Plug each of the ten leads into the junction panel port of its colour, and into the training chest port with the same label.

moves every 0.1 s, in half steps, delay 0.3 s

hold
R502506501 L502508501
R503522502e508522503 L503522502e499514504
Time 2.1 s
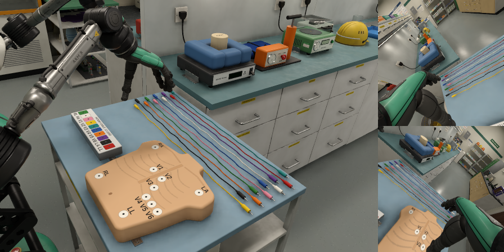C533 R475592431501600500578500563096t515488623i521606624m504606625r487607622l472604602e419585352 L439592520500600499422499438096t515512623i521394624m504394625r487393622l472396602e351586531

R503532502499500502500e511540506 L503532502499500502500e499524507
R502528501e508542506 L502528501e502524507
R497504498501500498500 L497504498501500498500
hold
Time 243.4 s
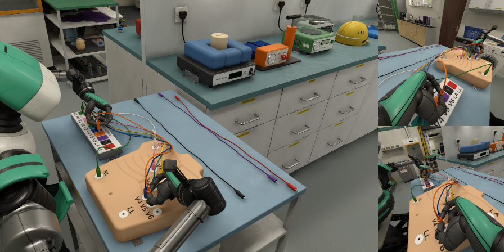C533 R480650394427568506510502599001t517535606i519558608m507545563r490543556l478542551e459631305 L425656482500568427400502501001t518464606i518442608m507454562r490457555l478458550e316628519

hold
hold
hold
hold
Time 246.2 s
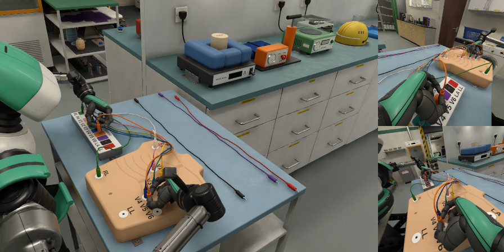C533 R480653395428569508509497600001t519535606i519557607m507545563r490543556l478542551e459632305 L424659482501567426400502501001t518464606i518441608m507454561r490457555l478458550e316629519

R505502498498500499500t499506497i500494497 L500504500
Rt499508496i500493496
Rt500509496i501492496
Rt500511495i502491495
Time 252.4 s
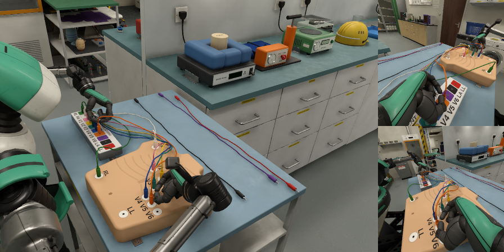C533 R484649394432573507510500600000t517537606i519557608m506543575r490540566l478539559e461630306 L425655485500573431400500501000t518462606i518443608m506456574r490460566l478461559e317628519

R479506503 L500506482
R490516502 L500516491
R500522500 L498522499
R500522500 L499522502
R500526500i500500501 L500526500
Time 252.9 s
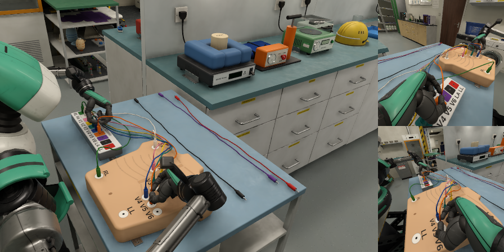C533 R481650394432573507510500600000t517537606i519557608m506543575r490540566l478539559e459631305 L425656483499573431400500501000t518463606i518443608m506456574r490460566l478461559e317628519

R502530501t498500500i500500501 L501530498501502503500t498501501
R502524501t498505498i500496499m500500498r500501498l501500499 L501524498t498498499i500502500
R501524498t499510496i501492497m500500497r500500497l501500497 Lt499494498i501505499m500500497r500500498l500500498
Rt500516492i503486494m500500497r500500497 Lt499489495i502510496r500500497l501500497
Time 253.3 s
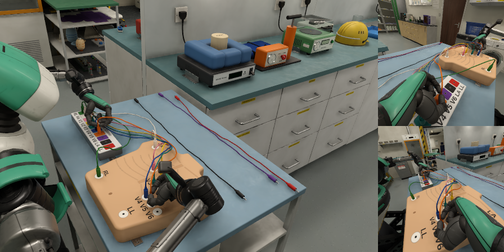C533 R481652394433574507510499600000t520537605i519557606m506543575r490540566l478539559e459631305 L424658483500573432400501500000t519462606i519443607m506456574r490460566l478461559e316628519

Rt501520489i504482491m500500497r500500497l500500497 Lt500483491i503516492m500500497r500500497
Rt501521488i504481490 Lt500481489i502518490m500500497r500500498
R503516499t500518490i503484492 L501514498t499491495i500509496m500500499
R501504498t498508496i501492497m500500501r500500502l500500502 L500504500t500501500i501500500m500500502r500500501l499500501
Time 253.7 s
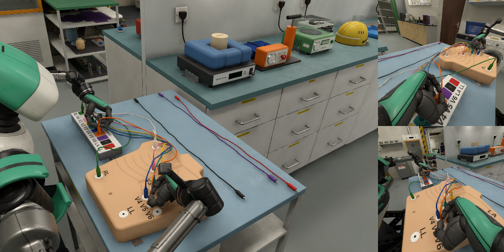C533 R481653394433574507510499600000t520538604i519557605m506543572r490540563l479539557e459631305 L424659483500573432400501501000t521462604i520443605m506456572r490460564l479461557e317629519

R500496500t497498501i499502502m500500504r500501503l500499502 L500496500i500499500m500500502
R500488500t497494502i499505502m500499503r500500504l500499503 L500488500t500502500i500498500l500500501
R508472497497504496500t497493502i499506503m500500502l500500502 L499470506504498500500t500502500i500498500r500500501
R520454496492508489500t499495501i499504501m500501501 L500452518513494504500t500502500
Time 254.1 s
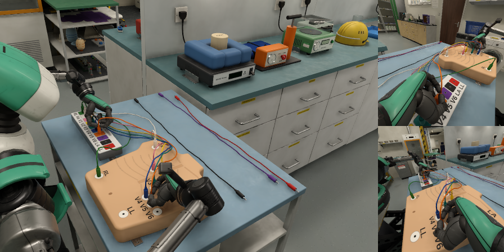C533 R481652394433574507510500600000t520538605i519557605m506543570r490540562l479539556e459631305 L424659483499573432400500501000t520462604i519443605m506456570r490460563l479461556e317629519

R532446498489512481500t500499500i500501500l500501501 L501444534521490508500t499503501i500499501m500500502r500500501l500500501
R547446500485514477500 L505444549527490509500t498503502i499498502r500500502l500500502
R561458512484516474500 L516452563531490510500m500500502
R573472529482516473500 L531464577532488511500t498502501i499499502
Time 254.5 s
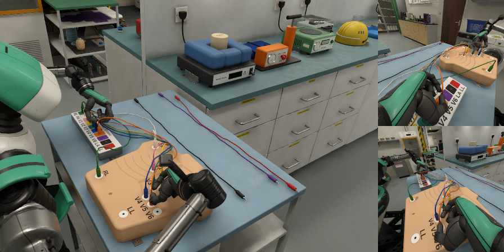C533 R483647394435576507513502599006t517531607i518562608m507543574r491540566l478539559e460631305 L425653485499576435400499499001t521464604i520441605m506456571r490460564l478461557e317628519

R581484539482516473500 L543474585532488511500i499499501
R583492545482518473500 L549478588531488510500e576500526
R582494546484518472500e539466552 L549480588531488509500
R581496548484516472500e536462555 L548482590533488509500
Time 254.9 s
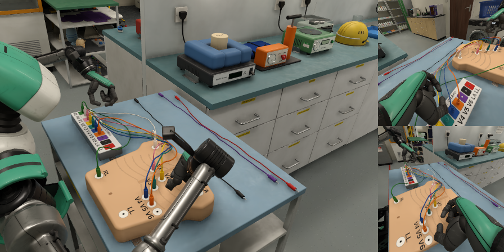C533 R499637397453588503527511596006t517532606i518562608m507544574r491540566l478539559e470624314 L429643501497590456401491489005t518467606i519439608m506456574r490460566l478461559e330630525

R581496548483516472500e533462556 L550486589533488509500
R583504549481518471500 L550494589532488511500
R583508549483518472500 L551498587535490510500
R578516545483518472500 L549506582535490510500
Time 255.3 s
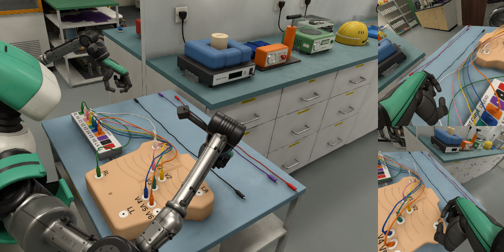C533 R515636406469595497539516591006t517532606i518562608m507544574r491540566l478539559e476618323 L438639519494596474403488479006t518468606i518438608m506456574r490460566l478461559e342628528

R575522543481518471500 L547514576535488510500
R572526544481516471500e518482560 L547522574535488510500
R568534544483516472500e513484555 L546532571535488510500
R567538541484518470500e514490558 L545538568535488510500
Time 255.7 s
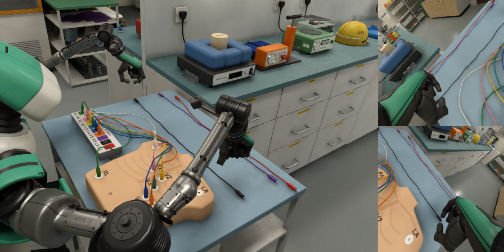C533 R535638417490598485556518581006t517532606i518562608m507544574r491540566l478539559e484612340 L449638541486599499407487467006t518468606i518438608m506456574r490460566l478461559e360625529

R565542540482518469500e512494562 L545542564535490510500
R561548539481516471500 L542548560535490510500
R561552539483516472500 L542552560535488510500
R562552537483516472500 L544554561533488509500
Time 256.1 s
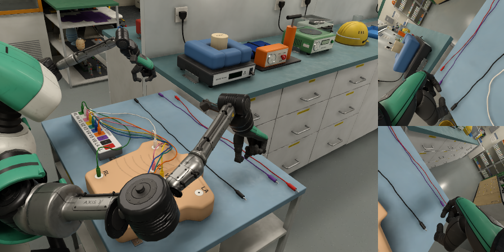C533 R550644426507596473570515570006t517532606i518562608m507544574r491540566l478539559e487609353 L459645557477595522411489455006t518468606i518438608m506456574r490460566l478461559e371625527

R560552536483516472500 L543554558533490509500
R559552535483516472500 L541552558532490511500e561510474
R550544531485514475500 L536544551529492509500e555508473
R539534525487510480500 L528534538523494507500
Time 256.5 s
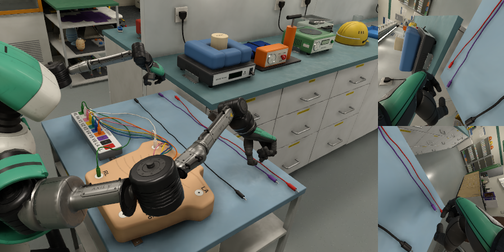C533 R562653432520590460579509561006t517532606i518562608m507544574r491540566l478539559e488611365 L466653569468587538416493446006t518468606i518438608m506456574r490460566l478461559e379626525

R524522514491506487500 L515522523515498505500
L505510509
hold
R499500497500500500500
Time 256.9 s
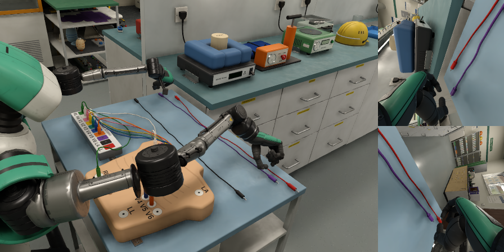C533 R574662439530580448586501551006t517532606i518562608m507544574r491540566l478539559e487617385 L474663581458574553421499439006t518468606i518438608m506456574r490460566l478461559e393629519

hold
hold
hold
R502520496500494500500 L498520499
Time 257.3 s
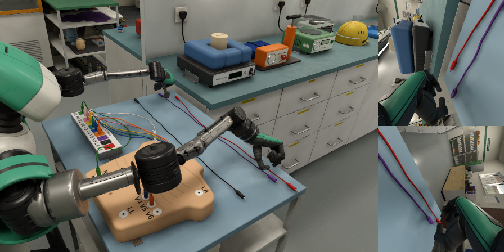C533 R575662439531579447586500551006t517532606i518562608m507544574r491540566l478539559e487617385 L474663581458573554420500439006t518468606i518438608m506456574r490460566l478461559e393629519

R505538494500490500500e504508482 L497540501
R508542493500492500500 L498542504
R505530494500494500500 L497530505
R503526495 L496526505
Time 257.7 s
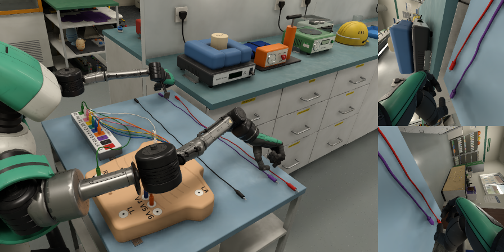C533 R575664439532579447585500552006t517532606i518562608m507544574r491540566l478539559e487618385 L474665581458573554420500440006t518468606i518438608m506456574r490460566l478461559e392630519

R503520493 L495520506
R503512495 L496512503
L497506501
R500506500 L499506502500500500500
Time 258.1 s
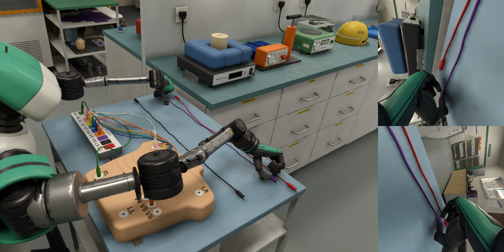C533 R576671438534579449583500556006t517532606i518562608m507544574r491540566l478539559e488620382 L473673582458573554420499439006t518468606i518438608m506456574r490460566l478461559e392633519

Rt500502501i500498501 Lt500498501i500502501
Rt500504501i500496501 Lt500496501i500504501
Li500505500
Rt501503500i501495500 Lt501497500i501505500
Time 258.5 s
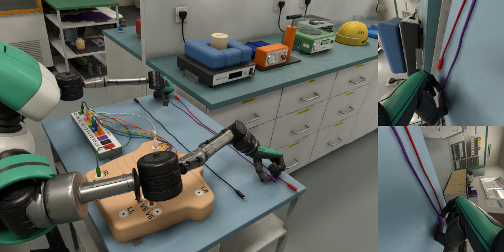C533 R577672437535579449583500556006t517533606i518562607m507544574r491540566l478539559e488621382 L473674582459573554420500440005t517468606i518438607m506456574r490460566l478461559e392634519

Rt501499499i500498499 Lt501501499i501502499
Rt501505497i501493497m500500498r500500498l501500498 Lt501496497i501506497m500500498r500499498l501500499
Rt502510494i502489494m500500497r500500497 Lt502491494i502510494m500500497r500500497l501500497
Rt502512494i502488494m500500497l501500497 Lt502489494i502511494m500500497r500500497
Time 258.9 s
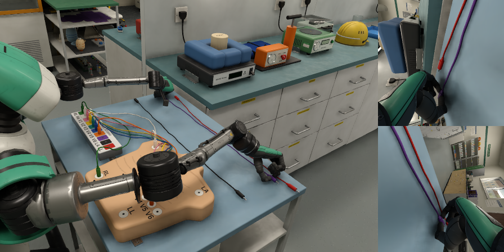C533 R577672437535579449583500556001t517536607i518559608m507544574r491540566l478539559e488621382 L473673583459573554420501440001t517465607i518441608m506456574r490460566l478461559e392634519

Rm500500497r500500497 Lt501488494i502512494m500500497r500500497l501500497
Rt502512493m500500497l500500498 Lm500500497r500500497
Rm500500497r499500497l500500498 Lt502488494m500500497r500500497l501499498
Ri503487493m500500497r499500497l500500498 Lm500500497r500500497l500500498
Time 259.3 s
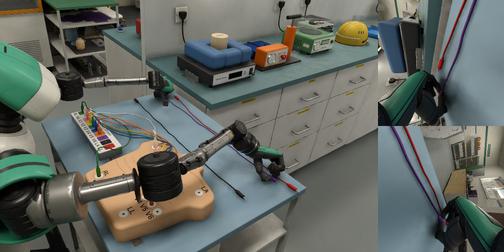C533 R577672437535579449583500556001t517536606i518559607m507544571r491540563l479539557e488621382 L473674583459573554420500439001t517465605i518442607m506456571r490460563l479461557e392634519

hold
Rm500500497r500501497l500501498 Lm500500497r500499497l500500498
hold
Ri498488494m500500497l500501498 L500506500
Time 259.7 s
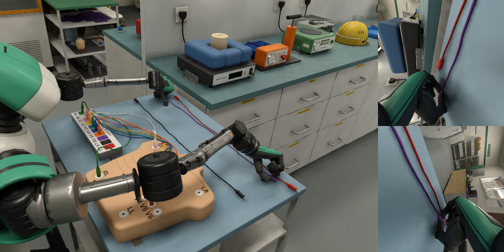C533 R577672437535579449583500556000t517536606i519559607m507544567r490540560l479540554e488621382 L473674583459573554420500440001t517464606i518442607m506456567r491460560l479460554e392634519

Lm500499498r499499499l500499499
Rm500501499r500501499l500501499
hold
Lr500498499l500499499
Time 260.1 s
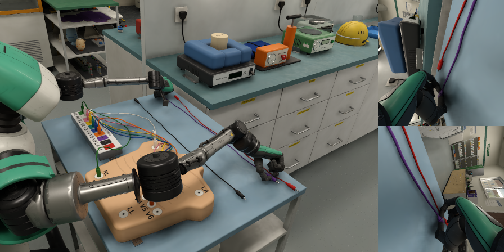C533 R577672437535579449583499556000t517536606i522558607m507544564r490541557l478541552e488621382 L473674583459573554420500440001t517464606i518442607m506456564r491459557l479460552e392634519

Rt502514493r500502499
hold
R498492499 L500492496
R494470504501500503500 L501470489497500501500
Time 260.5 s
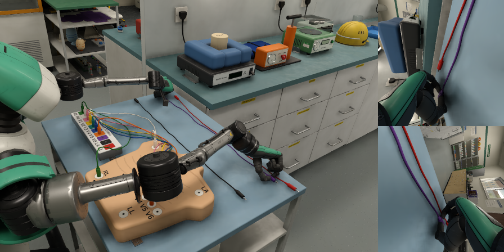C533 R576672438535579449583500556002t517535606i519558607m507545563r490542556l478542551e488621382 L473673583459573554420500440001t517464606i518442607m506455563r490457556l478459551e391634519

R487448505503498504500t502512494i502489494 L502446483496502498500t501490495i502510495
R479438503503498504500t501508496i501492496m500500499 L498436477495502497500t500494497i501507497l500499500
R470434497505498504500t501506497i501494497e497462474 L491434469494502499500t501495497i501505497
R465436490504498506500e497460465 L484434464492502498500
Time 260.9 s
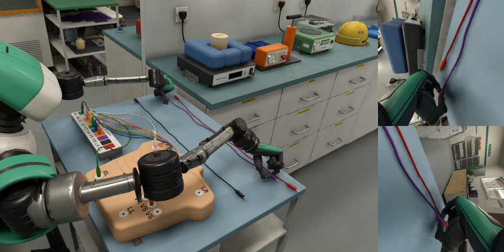C533 R576669438534579449583501556001t517535606i519558608m507545563r490543556l478542551e488620381 L473670581459574554420499440001t517465606i518442608m506455563r490457556l478459551e391633519

R457434479504498506500t501507496i501493496e498464450 L479432456492502498500
R450430474505496509500t502509496i502492496e494464444 L473428449490502497500t500494497i501506497e467468513
R448428470506496510500t502510495i502491495 L469428445490504497500t500492496i501507496
R446428469506496510500t501511494i502489494 L467426444490504497500t501491495i502509495
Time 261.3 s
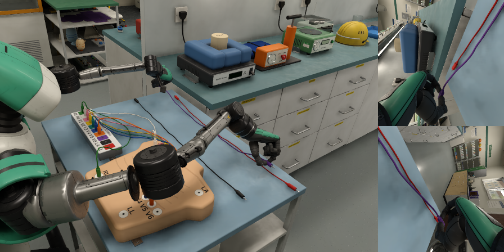C533 R568653436532582453581502558001t517535606i518558608m507545562r490543556l478542551e488610373 L470654573462578550419498441001t518465606i519442607m506455563r490457556l478458551e386626522

R441434467506496510500t502512493i502488493 L463432442488502497500t501490495i502510495
R436440462507496512500t502514492i503487492 L460438441484504497500t501488494i502511494
R433448459506496514500e483482438 L454446438482506496500i502512493
R431454455508494515500 L447452434482504496500t502487493
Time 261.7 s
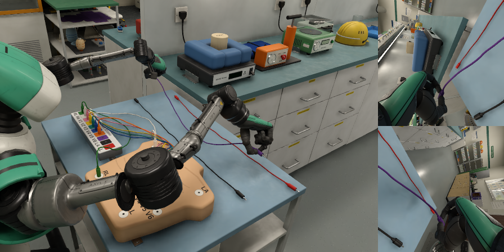C533 R558640431529586457579504561001t517535607i518558608m507545562r490543556l478542551e486605363 L465640562465581546417496444001t517465606i519442608m506455563r490457556l478458551e381621524

R425462453510494516500 L442462432480504495500
R424470450512494517500 L440470431478506494500e453496510
R422476449513492520500 L439476433478508494500e451498510
R421480448513492520500 L437478434476508495500e452502508
